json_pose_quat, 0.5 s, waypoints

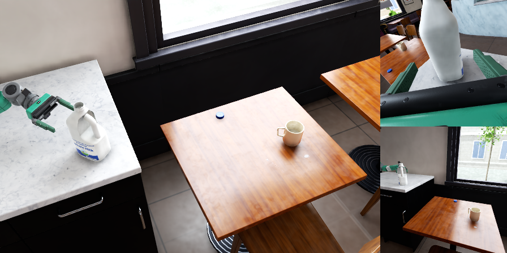R 503 -266 1063, 24 -95 -18, -97 -25 -1, 110. Base. Camera 136 -1254 1969, 51 47 -72, 66 -75 -3
{"arm": {"position": [0.503, -0.266, 1.063], "rotation": [0.390, 0.604, -0.474, 0.508], "gripper": 0.110}, "base": [0.000, 0.000, 0.000]}

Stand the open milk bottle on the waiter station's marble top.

{"arm": {"position": [0.502, -0.265, 1.062]}}
